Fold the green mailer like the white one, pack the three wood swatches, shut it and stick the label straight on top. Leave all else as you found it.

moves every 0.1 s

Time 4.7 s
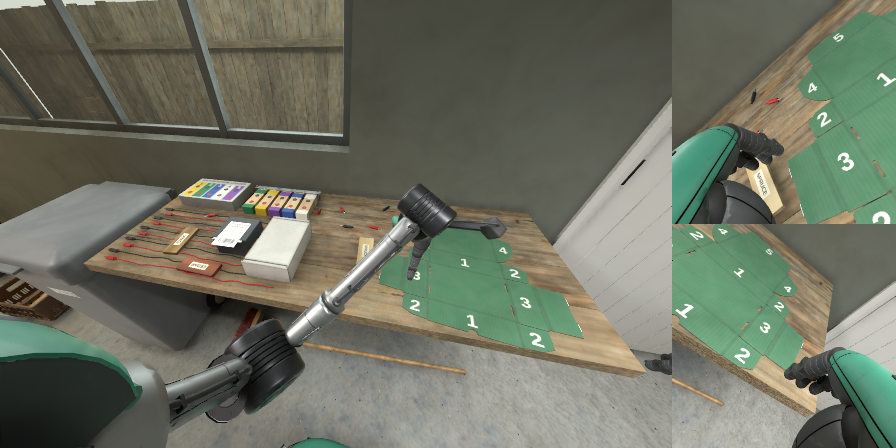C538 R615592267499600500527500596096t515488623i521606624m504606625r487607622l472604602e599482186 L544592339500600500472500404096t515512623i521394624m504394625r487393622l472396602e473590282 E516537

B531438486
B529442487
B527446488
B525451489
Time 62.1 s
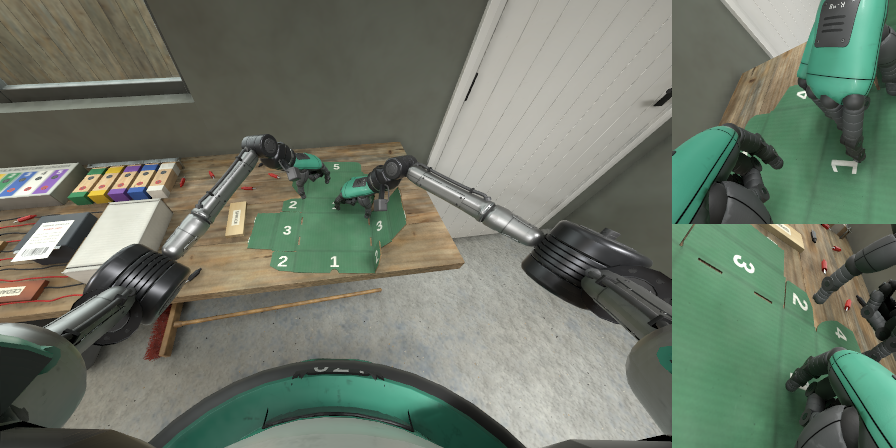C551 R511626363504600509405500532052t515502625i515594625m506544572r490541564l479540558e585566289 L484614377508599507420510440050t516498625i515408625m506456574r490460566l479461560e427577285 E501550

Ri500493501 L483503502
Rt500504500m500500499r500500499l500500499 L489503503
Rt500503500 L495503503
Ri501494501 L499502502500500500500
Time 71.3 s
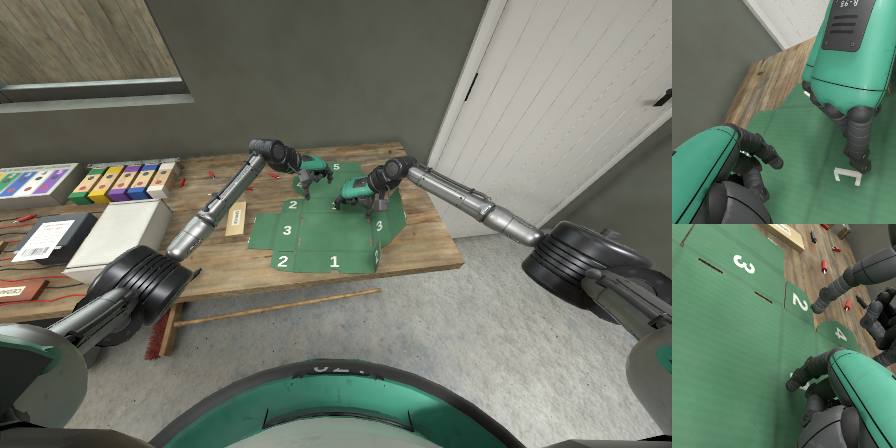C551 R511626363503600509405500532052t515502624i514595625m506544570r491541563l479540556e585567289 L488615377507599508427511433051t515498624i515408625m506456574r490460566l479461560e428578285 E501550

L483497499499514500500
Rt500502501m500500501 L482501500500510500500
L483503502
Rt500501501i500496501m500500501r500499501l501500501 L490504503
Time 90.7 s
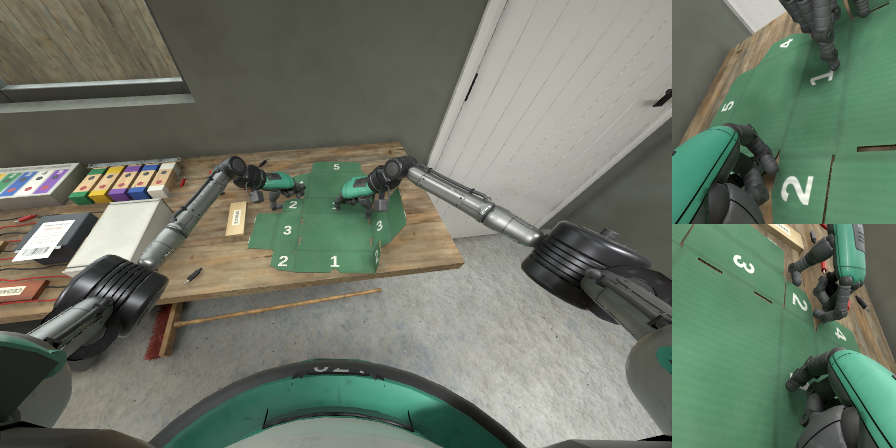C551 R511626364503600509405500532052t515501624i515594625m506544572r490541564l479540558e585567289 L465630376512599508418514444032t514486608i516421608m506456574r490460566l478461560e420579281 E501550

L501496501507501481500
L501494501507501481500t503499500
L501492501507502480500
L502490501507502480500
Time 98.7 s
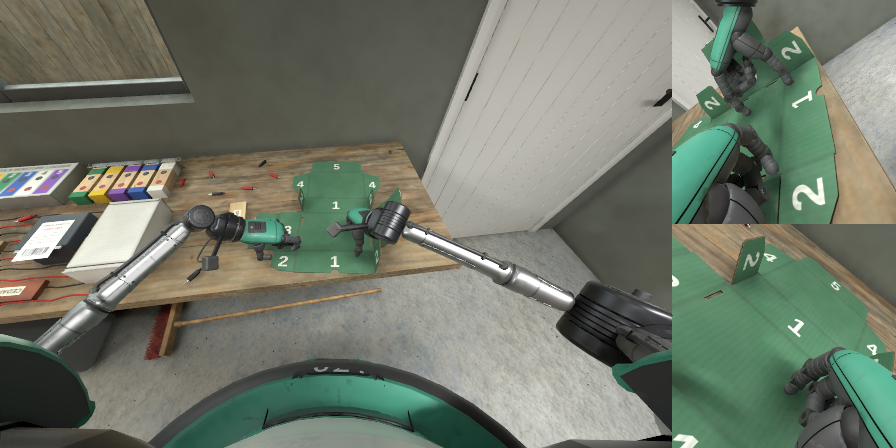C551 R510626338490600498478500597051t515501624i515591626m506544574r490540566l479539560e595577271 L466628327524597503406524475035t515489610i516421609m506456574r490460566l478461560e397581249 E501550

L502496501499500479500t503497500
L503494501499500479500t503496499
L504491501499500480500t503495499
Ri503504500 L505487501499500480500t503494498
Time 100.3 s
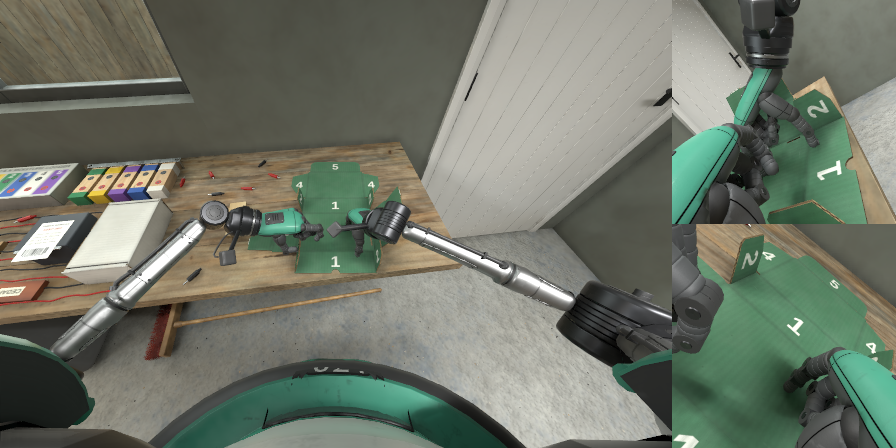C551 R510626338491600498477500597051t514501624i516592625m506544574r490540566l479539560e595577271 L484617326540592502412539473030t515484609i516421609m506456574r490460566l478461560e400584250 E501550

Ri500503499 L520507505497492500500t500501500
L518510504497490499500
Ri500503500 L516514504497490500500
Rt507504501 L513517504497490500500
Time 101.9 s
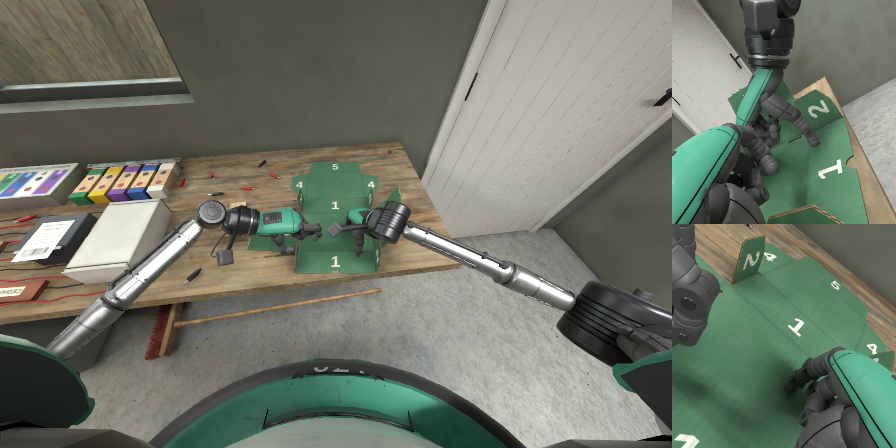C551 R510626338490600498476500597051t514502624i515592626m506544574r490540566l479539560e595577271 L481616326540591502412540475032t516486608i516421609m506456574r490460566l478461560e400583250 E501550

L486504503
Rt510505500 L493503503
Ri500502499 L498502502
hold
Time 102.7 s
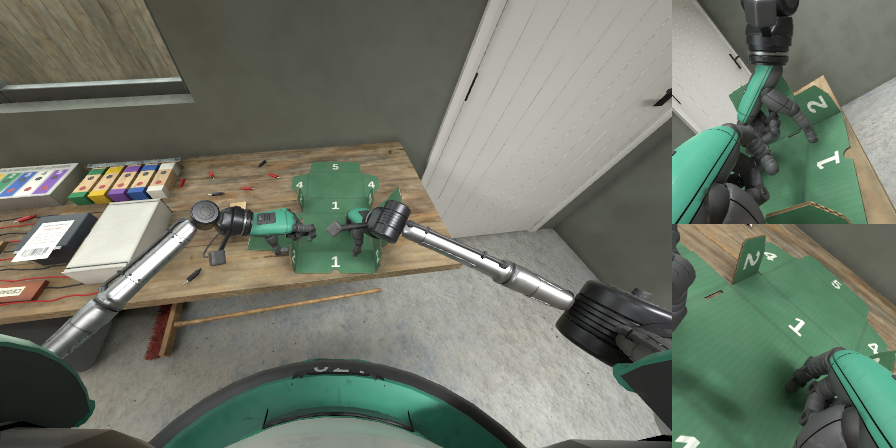C551 R510626338490599497477501597049t520503624i515592625m506544574r490540566l479539560e595577271 L479617326540591502412540475032t516486608i516421609m506456574r490460566l478461560e399582249 E501550

Rt502502501 L499501502
Rt500502501i500501501
Rt498502501
Rt497501500
Rt497501500
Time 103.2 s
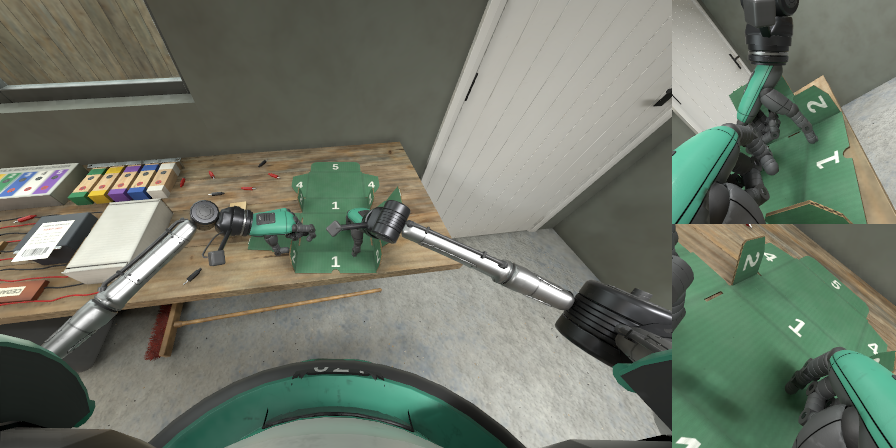C551 R510626338490599497477500597049t520503625i514592625m506544574r490540566l479539560e595577271 L479617326540591502412540475032t516486608i516421609m506456574r490460566l478461560e399582249 E501550

R502518498t496500499i502501500 L500499503
R502508498t495500499 L497490503
R501498500497500499500 L494480503
R497489511497503500500t495499500 L487471504500501502500
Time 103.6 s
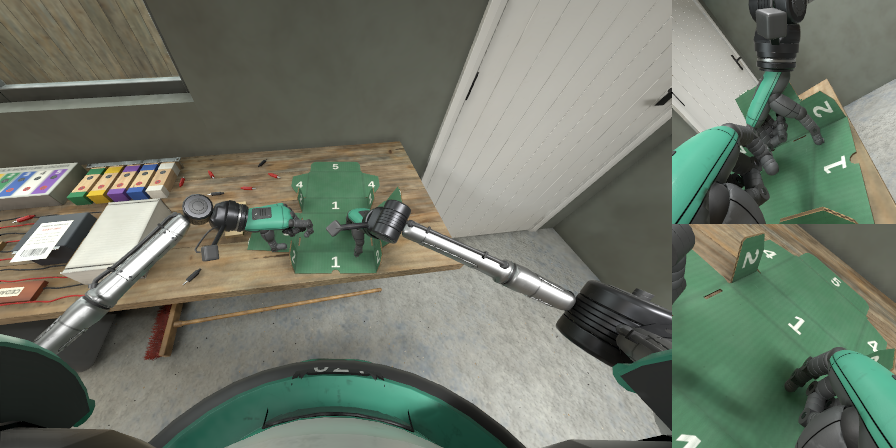C552 R510625337490599496478502598050t515504624i516593625m506544574r490540566l479539560e595577270 L477611326540592502412539475032t516486608i516421609m506456574r490460566l478461560e397581248 E501550

R492484522498506502500t499499500 L480469505500502504500
R490495524499507503500t500499500i500499500 L471481509501503507500
R492512520500506502500i499499500 L465498513501505509500
R496521512 L461508517501506511500
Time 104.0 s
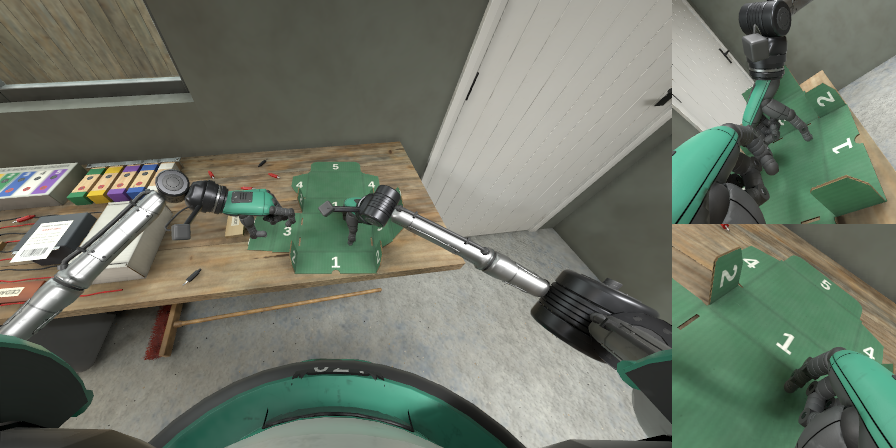C551 R507625346487599495487503599050t515502624i515592625m506544574r490540566l479539560e589578275 L464606330531595501407530480032t516486608i516421609m506456574r490460566l478461560e393575252 E501550

R499522505t500499500 L461511518501506512500
R501521500 L461512517501506512500
R502524498i501504500 L462514517501506512500
R502525498i501505500 L468523516501507510500
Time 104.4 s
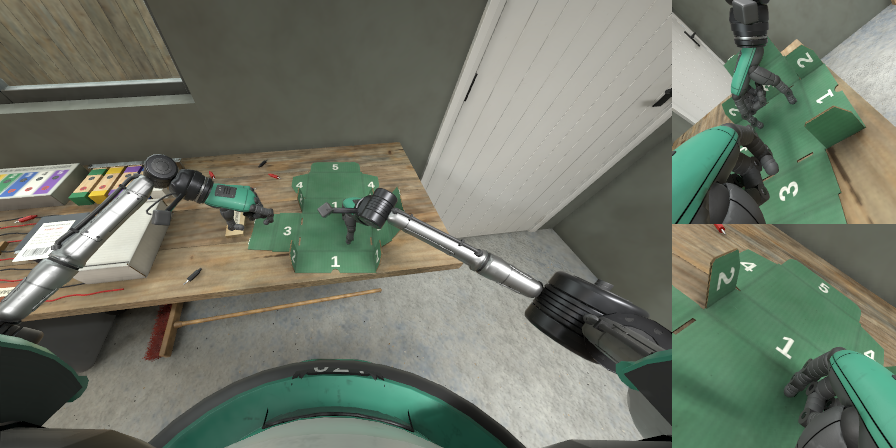C551 R506626348486599499487500599049t515502624i514588625m506544574r490540566l479539560e587579276 L450610337517599501402517488032t516486608i516421609m506456574r490460566l478461560e392572259 E501550

Ri501506500 L476533513500509507500
Ri502507500 L486538509500509504500
Ri502509500 L494537506500507502500
Rt501501501i502510500 L498532503500504501500
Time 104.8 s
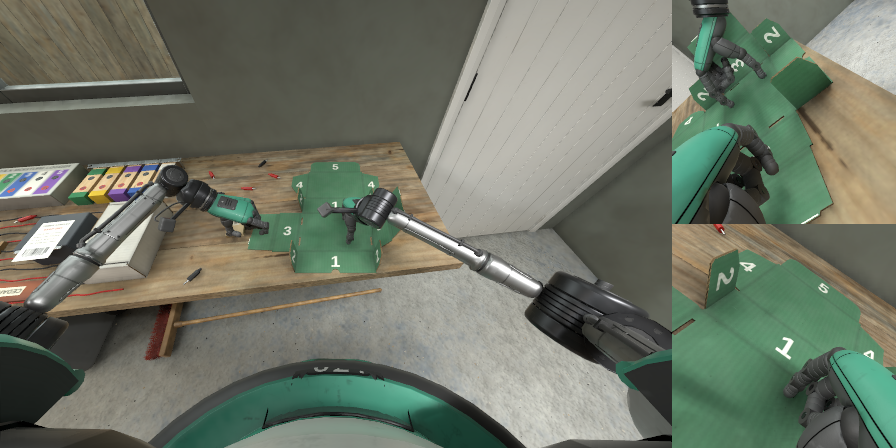C551 R506626348486599499487499599049t515501624i514587625m506544574r490540566l479539560e587579276 L443625339510599500401510500032t516486608i516421609m506456574r490460566l478461560e396574263 E501550

Ri502511500 L499524503
L500516503
Ri503512499 L500511503
Ri503513498 L500507503499500500500
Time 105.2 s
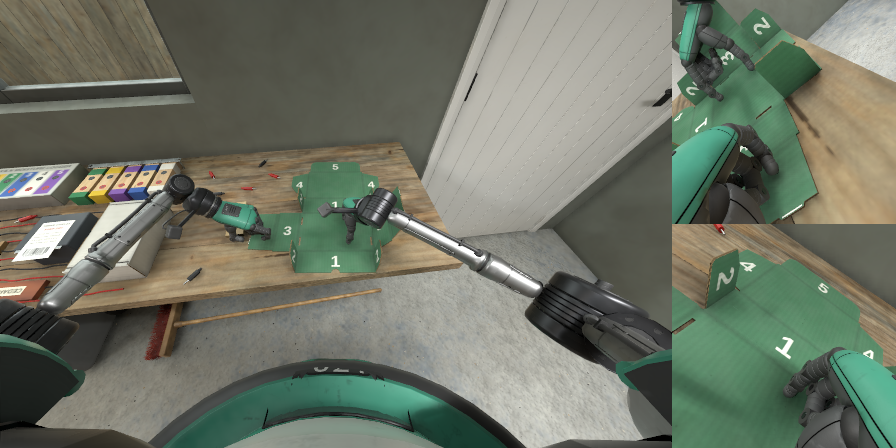C551 R506626348486599499487499599048t515502625i515588626m506544574r490540566l479539560e587579276 L443630340510600501400510501031t516485607i516421609m506456574r490460566l478461560e398576264 E501550

Ri503514498 Lt499500501
Ri501508498
Ri500499500
Ri499496501
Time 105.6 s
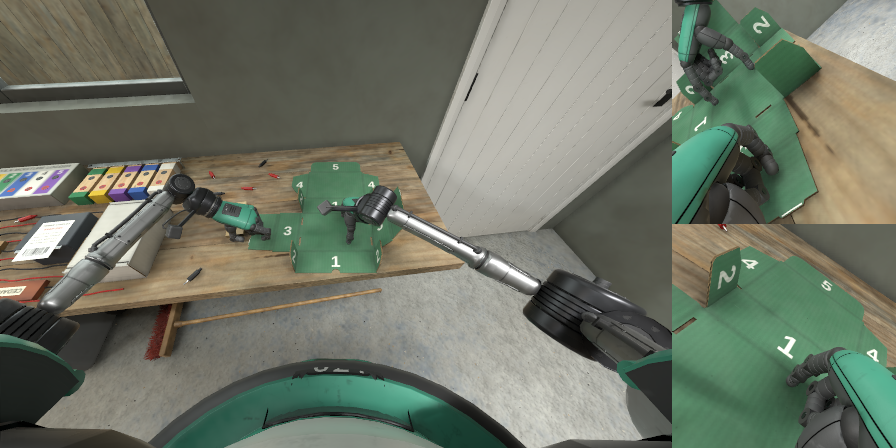C551 R506626348486599496487502599055t514501624i516599624m506544574r490540566l479539560e587579277 L443630339510600500400510501031t517485607i516421609m506456574r490460566l478461560e398575263 E501550

R503523496t502501501i499494501 L505505502t498501502
R503522496i499493501 L512504502
Ri499492501 L516504502t498502502
R502522496t503502500i499491501 L514504502
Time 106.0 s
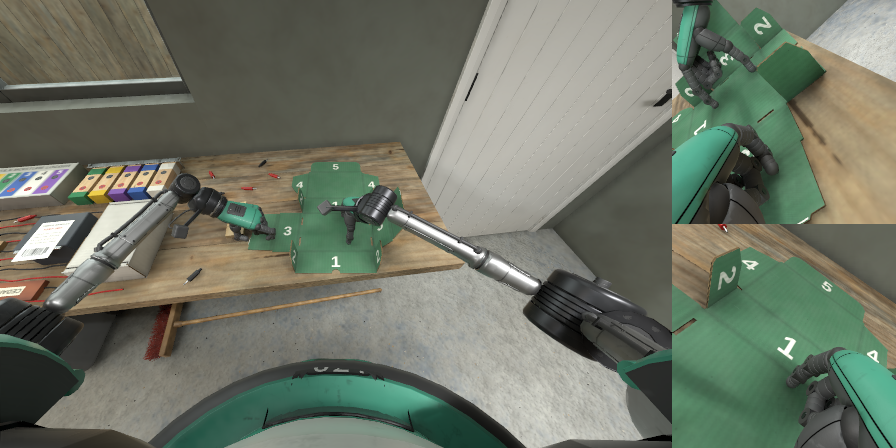C551 R506626348486599496486502599055t514500625i516598624m506544574r490540566l479539560e587579276 L447630339509600500400509501032t515486608i516421609m506456574r490460566l478461560e399576263 E501550

R502522495i499490501 L510504501
Ri499489502 L508504501
Rt504504501i500487502 L507503501499500495500t500499501
Ri500486502 L506500501499500487500
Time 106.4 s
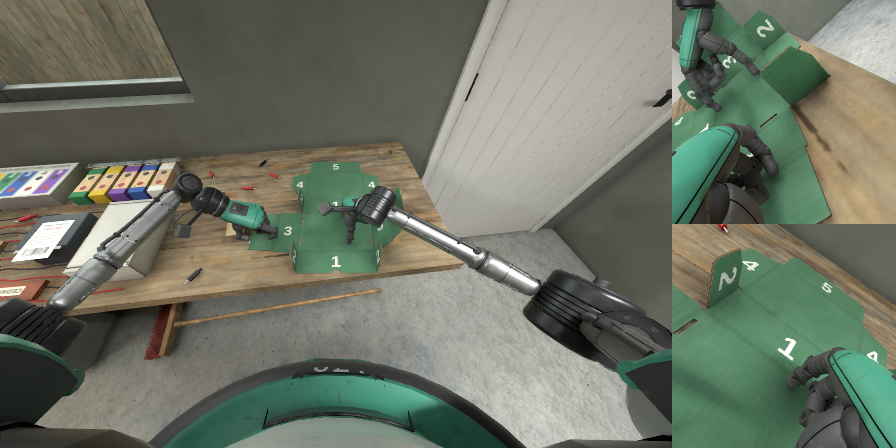C551 R506626349487599497486501599056t513500624i515598624m506544574r490540566l479539560e587579276 L448629340512599501401512500035t515489609i516421609m506456574r490460566l478461560e399576264 E501550

Rt505505501i500485502 L504497501499500482500t501497501
Ri500484502 L504495501499500480500t501496500
Rt505506501i500484502 L504494501499500479500t501495499
Ri500483501 L505492500500501479500t501494498
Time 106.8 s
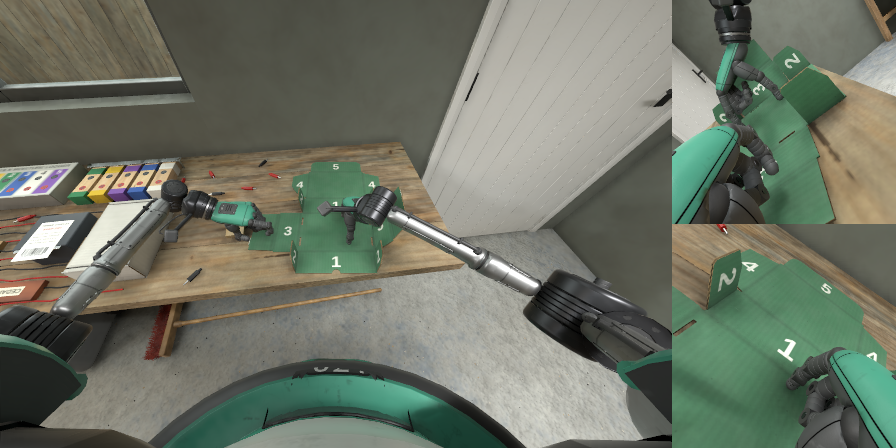C551 R506626349487599498486500599056t513498624i515596625m506544574r490540566l479539560e587579276 L448626339538593500407538500036t515490611i516421609m506456574r490460566l478461560e401579262 E501550

Rt506508501i500482501 L506488500500501479500t501492497
Rt507509501i501482501 L507485501500501480500
Rt508510501i502482501 L511484502499500484500t499491497e505503502
Rt508511501i502482501 L514485502t498492497
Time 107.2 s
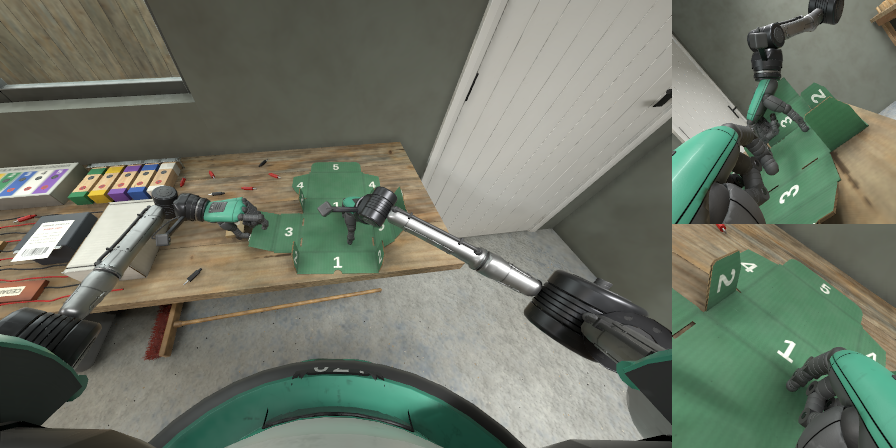C551 R506626349487599498486500599056t513498624i514595625m506544574r490540566l479539560e588579276 L449620339557582500418557500033t517486608i516421609m506456574r490460566l478461560e403580262 E501550

Rt509512501i502481501 L518488502
Ri502480501 L520495501t498494499
Rt509513501i502480501 L520500501499501502500
Rt510513501i502480501 L516499503500500509500t499499501
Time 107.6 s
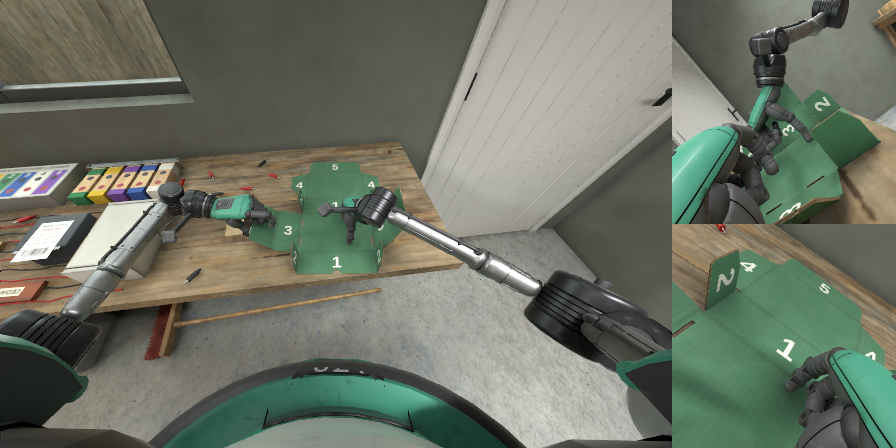C551 R506626348486599498486500599054t514499624i516592625m506544574r490540566l479539560e587579276 L455617339555583500417555500027t515481606i516421609m506456574r490460566l478461560e402581262 E501550

Rt509514502 L514489505500500514500t499500501
Ri500482501 L518480506500500516500t499501501
Rt507513501 L527474509500500517500t500501501
L535473511500500518500t500501501
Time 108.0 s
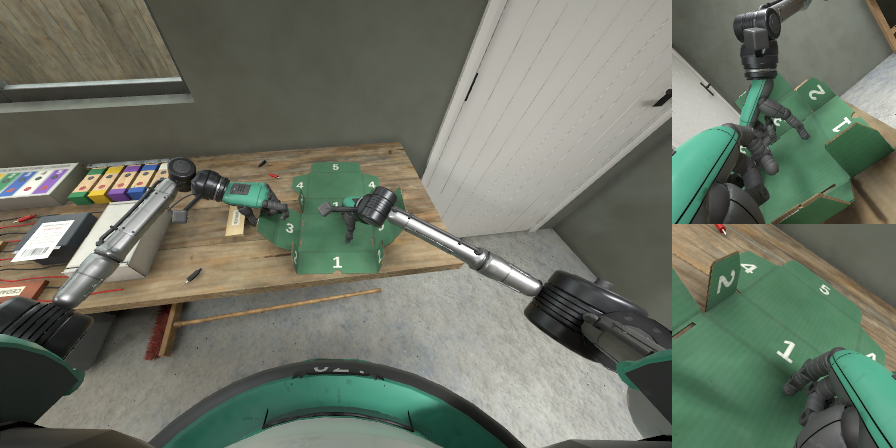C551 R506626349487599498486500599048t517503625i515589626m506544574r490540566l479539560e587579276 L463609341534594500406534501030t515484608i516421609m506456574r490460566l478461560e401577265 E501550

Ri500486500 L542476512500500514500t500501501
Rt504509500i500487500 L544481512
L545489509
Rt501505501i500488500 L544495505
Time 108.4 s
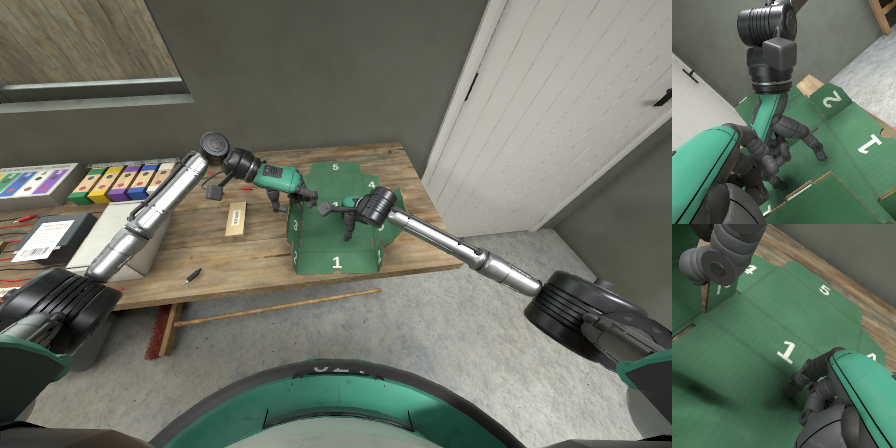C551 R506626349486599498486500599043t520508624i515588626m506544574r490540566l479539560e587579276 L480602344525597500403525501031t515485609i516421609m506456574r490460566l478461560e407576274 E501550

Rt499503501i500489500 L540502503t500500499
Rt498502501i500490500 L531507502
Rt497500500 L522512502
Rt497499500i501491500 L515514502500500498500
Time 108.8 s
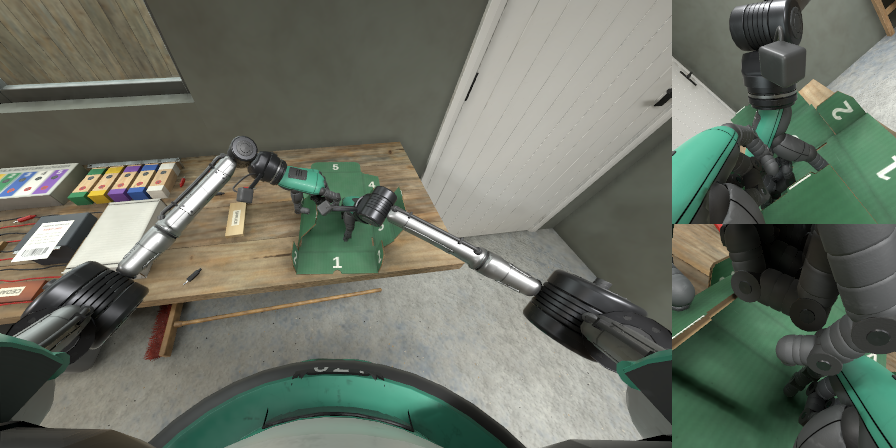C551 R505626349486599498486500599043t520508625i514588626m506544574r490540566l479539560e587579276 L492605344526597500403526501031t515485608i516421609m506456574r490460566l478461560e414578277 E501550

Rt496498500i501492500 L510515502500500497500
Rt495497500 L507515502500500496500t501501501
Rt494495500i501493501 L504512502499499497500
Rt493494500i501494501 L502507502
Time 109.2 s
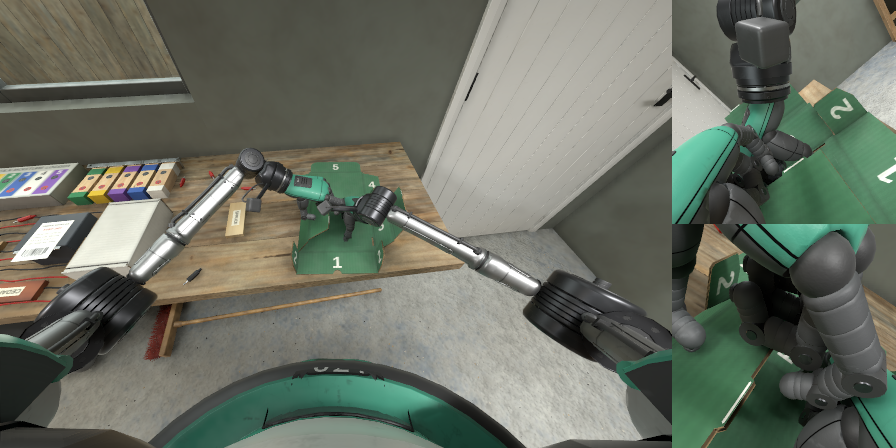C551 R505626349486599498487500599043t519508625i515588625m506544574r490540566l479539560e587579276 L495609344530595500405530500032t516486608i516421609m506456574r490460566l478461560e416580276 E501550

Rt493493500 L498497502500500500500
Rt492492500i501495501 L492487502500500502500
Rt491491499i501496501 L483481502500500503500
Rt491490498 L474482502500500504500
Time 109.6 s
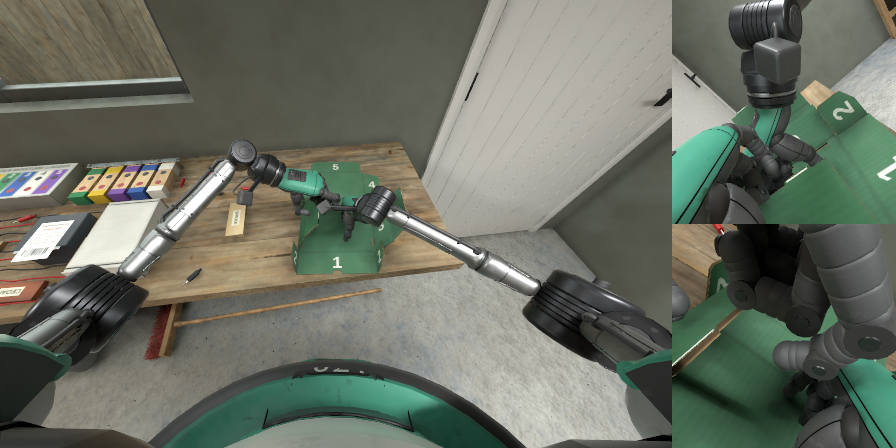C551 R505625349486599498487500599043t519507625i514588626m506544574r490540566l479539560e587579276 L490604344527596500404527500032t516486609i516421609m506456574r490460566l478461560e414578277 E501550

Rt490489498i502498500 L466488502
Rt490488498i502499500 L458493503e477490492
Rt489487498 L456496503
Rt488486497i502500500 L458496503
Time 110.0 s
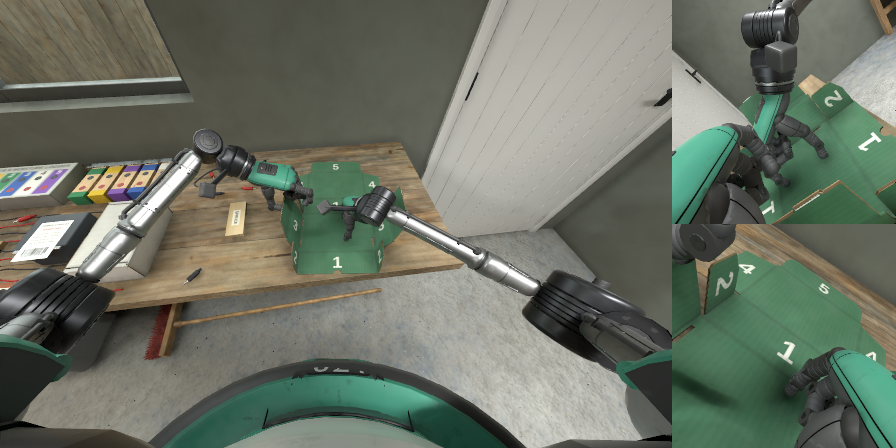C551 R505625349486599498488500599044t518506625i514588625m506544574r490540566l479539560e587579276 L474601344526597501403526500032t516486609i516421609m506456574r490460566l478461560e406575274 E501550

Rt488485497i502501501 L470496502
Rt489487497 L485498502
Rt494492498i502501501
Rt498496499 L500502503
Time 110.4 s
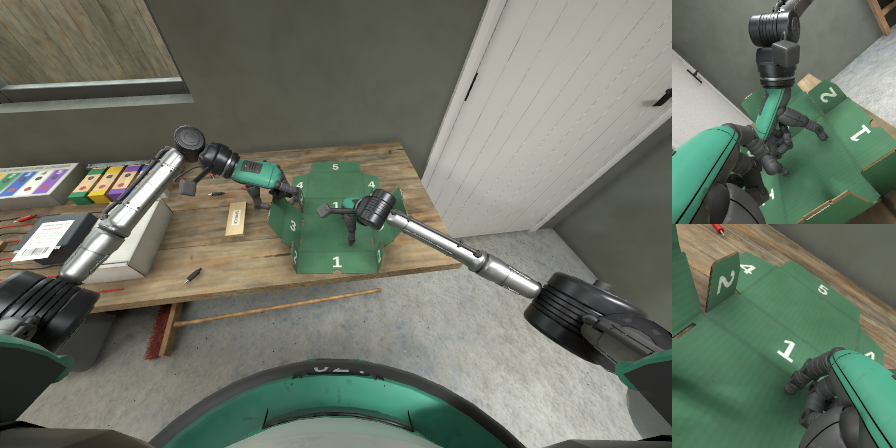C551 R505626348486599500487498599059t508493622i515591626m506544574r490540566l479539560e587580276 L467600344526597501403526500032t516486609i516421609m506456574r490460566l478461560e402573272 E501550

Rt502500500i502500500
Rt504503501
Rt505506501i502501500
Rt506508502 L500502503
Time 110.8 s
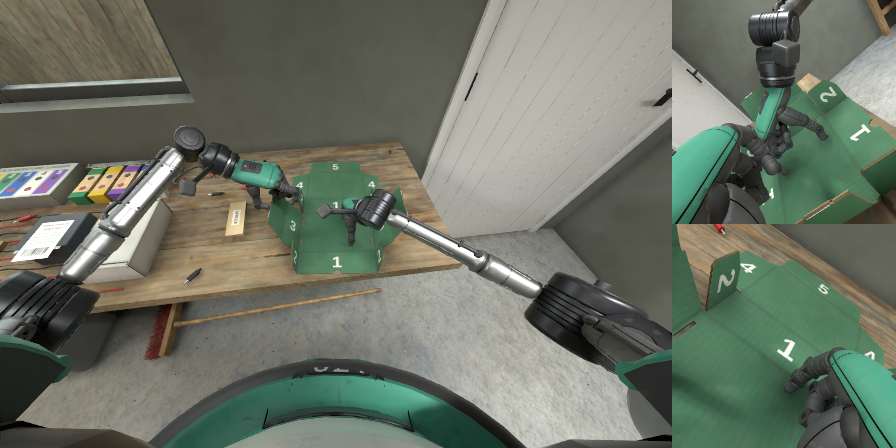C551 R506626348486599499487499599058t509494622i516592625m506544574r490540566l479539560e587580276 L467600344526597500403526500032t516486609i516421609m506456574r490460566l478461560e402573272 E501550

Rt507509502 L500503504
Rt508510501
Rt509510501 L500502504
Rt509510501i500499501
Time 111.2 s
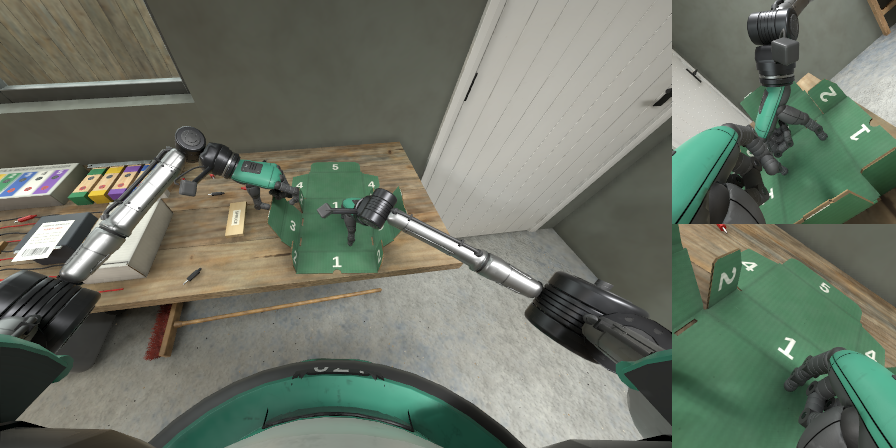C551 R506626348487599498486500599056t511498623i516593625m506544574r490540566l479539560e587579276 L467600344526597500403526500032t516486609i516421609m506456574r490460566l478461560e402573273 E501550

Rt510510501
R501520499i499498502 L500500504t500497498i501502499
R501509498t509509501i500498501e502498501 L500489504t501492498i501508499
R500497498497500500500i500498501 L500479503500500501500t501491499i501506500
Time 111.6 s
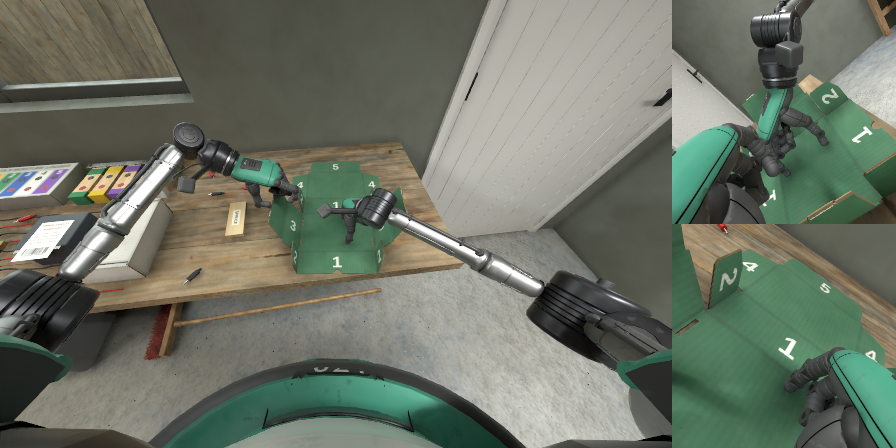C551 R506625347487599498486500599049t519504624i516594626m506544574r490540566l479539560e588579275 L468597344526597500403526500025t517481607i516426608m506456574r490460566l478461560e402573272 E501550

R496490499496494503500 L501477499504499506500t500493498i501506497m500500499r500500499l501500499
R490485499497487506500t498499500i499496500 L503484492508498511500t499500499i500502499m500501500r499500500l501500500
R488488498498483508500t495496500i499500499 L504493487510497513500t500500499i501505500m500501500
R487495498498482508500t495495500 L504502486510497514500t501500500m500500501r500500501
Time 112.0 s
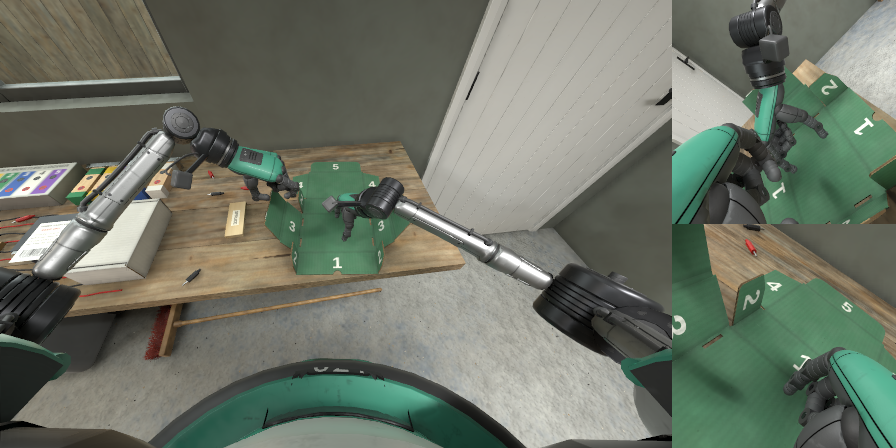C552 R502621346480598491469502595047t517505625i515590626m506544574r490540566l479539560e589576276 L468592341511599511401511499019t516478606i517431608m506457574r490460566l479461560e398569271 E501550

R488504499498483508500 L504510487510497514500t500498500m500499500
R488511500498484508500i500501500 L505514486510497515500t500497500i500502499
R492518500499489506500t499499500 L507519479509497514500t500490498i501510496m500500498r500500498l500500498
R497521500 L510523471508498513500t500499500i499500500m500501500r500500499l500500499
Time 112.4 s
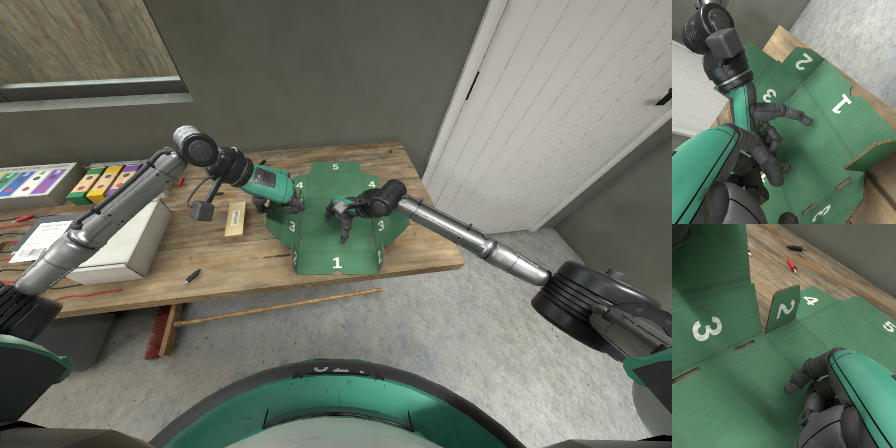C552 R497625345474595485451500587050t515502625i515591626m506544574r490540566l479539560e589576277 L470598334490597524401491495010t517472605i518437606m506457573r490460565l479461559e395569266 E501550

R500520499 L512528464506498512500t500498500i500501500m500501500
R501523497 L512532462504498510500t500503501i499495502m500500501r500500501l500500501
R501523497499500499500 L510540471502498507500
R501524496t498502500i500502499 L506545482501499504500
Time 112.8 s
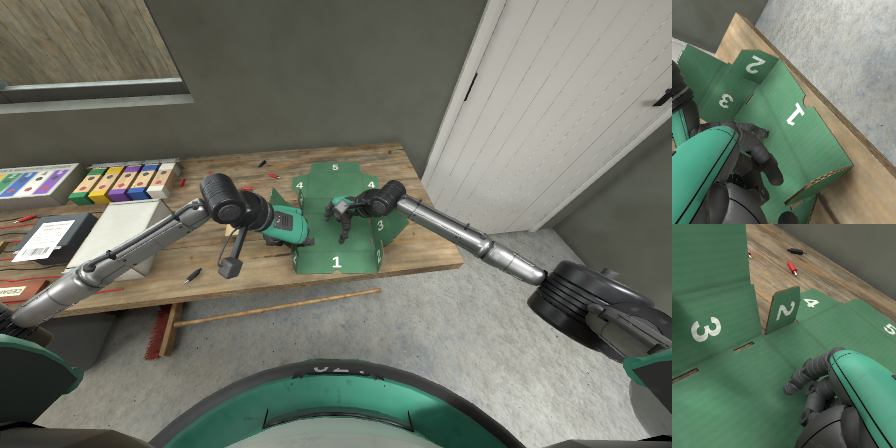C551 R497626348473595486451499587052t517500624i515590626m506544574r490540566l479539560e588576279 L474612322478593529403479491013t517474606i517433608m506457574r490460566l479461560e393572262 E501550

Ri500503499 L503541493i500499500
Rt497503500 L500532499
R501523495t496504500 L499518502500500500500
Ri499504500
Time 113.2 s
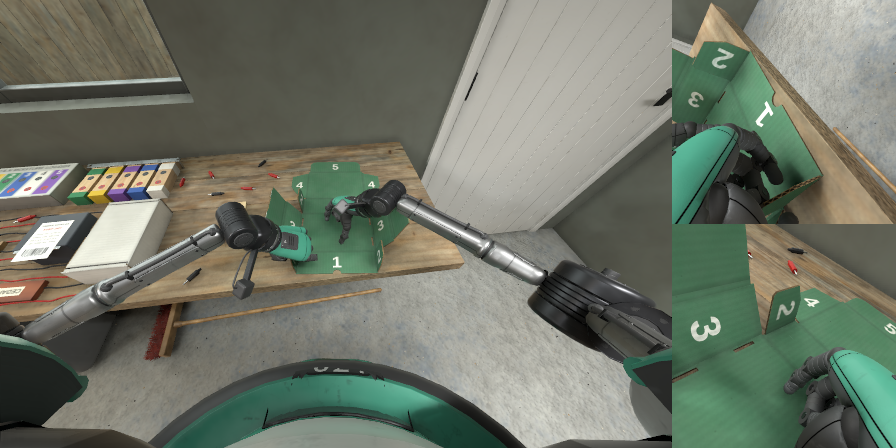C551 R497626347473595485451500587052t517500624i516591625m506544574r490540566l479539560e588576279 L474622320477593530403478491014t517474606i517433608m506457574r490460566l479461560e394575258 E501550

Rt495505501
hold
Rt495505501i499504500
Rt494505501
Rt494506501
Ri499505500 L499500503
Rt494506500
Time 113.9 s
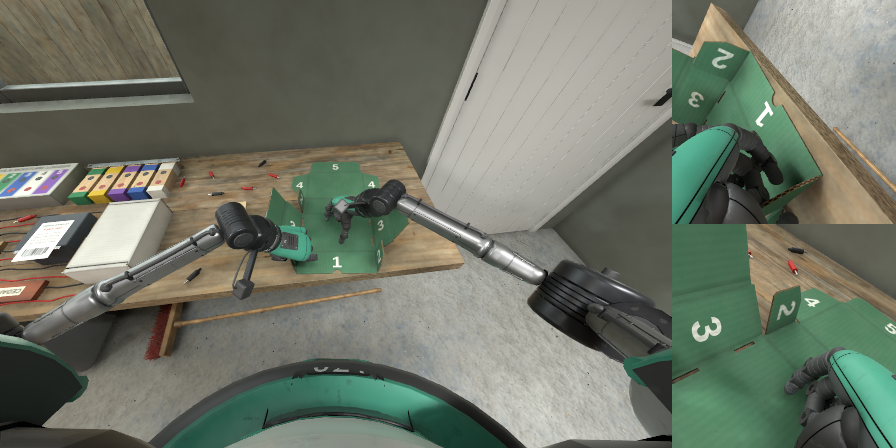C551 R497626347473595485451500587051t516501625i515591625m506544574r490540566l479539560e588576279 L474622320477593530403478491014t517474606i517433608m506457574r490460566l479461560e394575258 E501550

hold
Rt494506500
Ri500505500
Rt493507500
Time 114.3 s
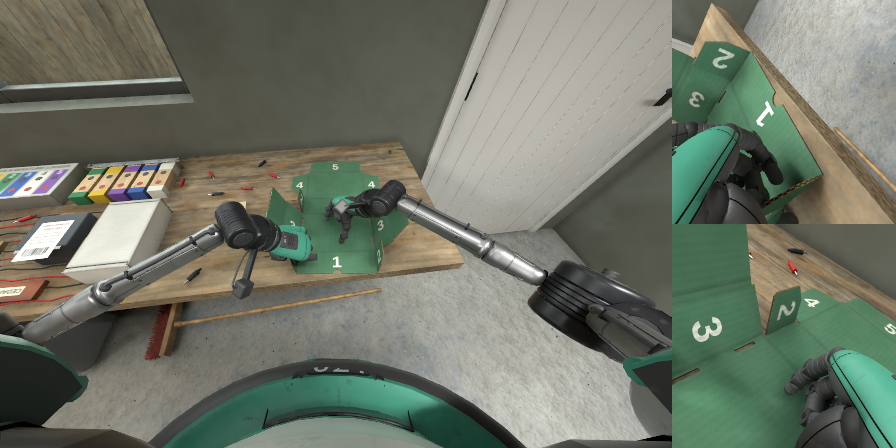C551 R497626347473595486451499587051t516501624i515591626m506544574r490540566l479539560e588576279 L474622320477593530403478491014t517474606i517433608m506457574r490460566l479461560e394575258 E501550

R501523497i500506499 L501502504t501495500i501505500
R501522497i500506499 L503503505
R501521497 L503503506i500505500
L502502505t500498500i500505500
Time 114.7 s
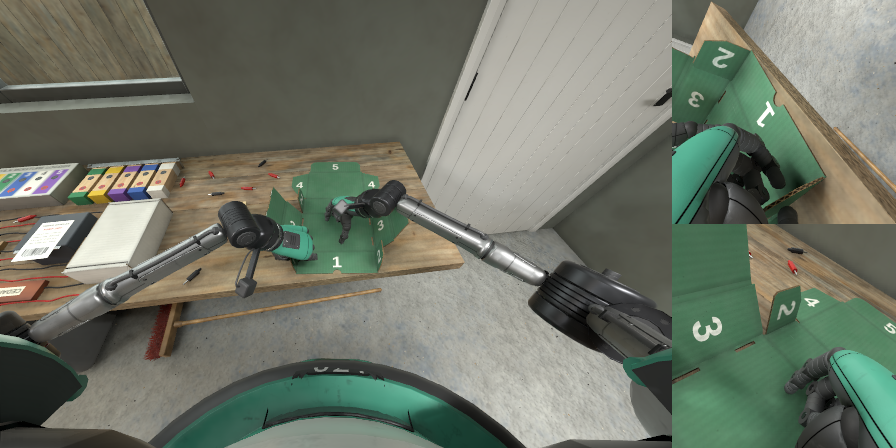C551 R497626347473595485451500587051t516501624i515592626m506544574r490540566l479539560e588576278 L475622321477593530403478491007t518469606i518438608m506457574r490460566l479461560e395575258 E501550

Rt493507500 Lt500499500i500505500
Lt500498500i501505500
Ri501506499 L500501502t500497500i501505500
L501501503t500496500i501505500
